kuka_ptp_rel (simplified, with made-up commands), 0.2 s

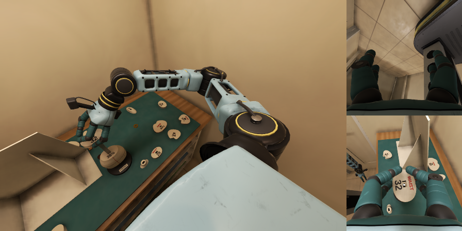R joints 73 48 -69 119 95 -53 73, 438 8 1144, 14 76 -64, 99 -16 3, 6, tips 19 -12 129, 19 11 129, -19 32 131, -19 -33 131. L joints -7 20 -83 23 -85 21 -60, -79 289 505, -42 -12 -90, 62 -76 -19, 112, tips 19 66 131, 19 -66 131, -19 -66 131, -19 66 131. Torso joints 783. Base. Head -46 50. Camera 105 -55 1478, 44 -46 -77, -72 -70 0

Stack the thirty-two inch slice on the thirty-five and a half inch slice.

R: PTP_REL {A1 -0.95, A2 0.06, A3 -0.47, A4 -0.02, A5 -0.72, A6 0.73, A7 -0.62}
L: PTP_REL {A1 0.00, A2 -0.02, A3 0.02, A4 -0.03, A5 0.03, A6 0.01, A7 -0.05}
